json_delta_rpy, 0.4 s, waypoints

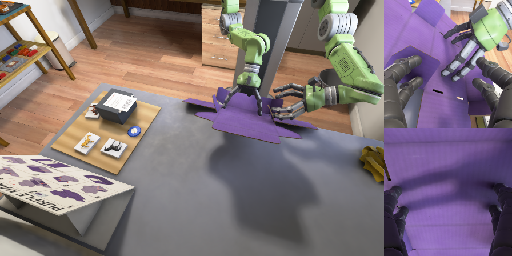R 529 -28 18, 64 0 -76, -1 100 -1, 126, tips 18 -75 146, 18 75 146, -18 74 147, -18 -74 147. L 540 91 100, -1 -88 -47, -100 -1 5, 79, tips 18 48 147, 18 -46 147, -18 -48 147, -18 48 147. Base. Camera 1114 -32 645, -55 -22 -81, -31 95 -4

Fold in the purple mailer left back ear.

{"right": {"position": {"x": 5.8, "y": -0.8, "z": -11.4}, "rotation": {"roll": 0.5, "pitch": 0.0, "yaw": 0.5}, "grip": 0.94, "thumb": {"thumb_x": -0.7, "thumb_y": 11.1, "thumb_z": 3.5}, "index": {"index_x": 0.0, "index_y": -11.0, "index_z": 3.0}, "middle": {"middle_x": 0.0, "middle_y": -2.5, "middle_z": 0.4}, "ring": {"ring_x": 0.0, "ring_y": 1.0, "ring_z": 0.0}}, "left": {"position": {"x": 3.3, "y": -0.3, "z": -2.7}, "rotation": {"roll": 0.0, "pitch": 0.2, "yaw": 0.0}, "grip": 0.64, "thumb": {"thumb_x": 0.0, "thumb_y": -0.7, "thumb_z": -0.5}, "index": {"index_x": 0.0, "index_y": -2.0, "index_z": 0.0}, "middle": {"middle_x": 0.0, "middle_y": -0.7, "middle_z": -0.1}, "ring": {"ring_x": 0.0, "ring_y": 0.7, "ring_z": -0.1}}, "base": {"forward": 0.0, "left": 0.1, "turn_left": 0.0}}
